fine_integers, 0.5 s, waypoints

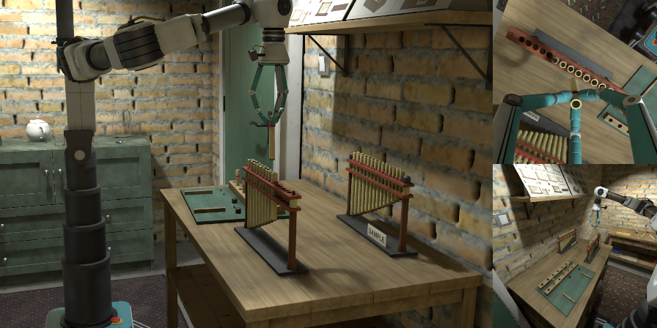R 511 -491 1159, 0 1 -100, -6 100 1, 10, tips 0 -10 199, 10 5 199, -10 7 199. Base. Camera 66 -1854 1333, 26 94 -20, 96 -26 1
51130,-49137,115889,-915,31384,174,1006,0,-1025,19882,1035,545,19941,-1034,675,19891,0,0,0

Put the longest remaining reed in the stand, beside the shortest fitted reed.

50329,-57978,112625,-903,31391,41,0,0,-174,19611,-126,-131,19511,31,51,19472,1,0,1
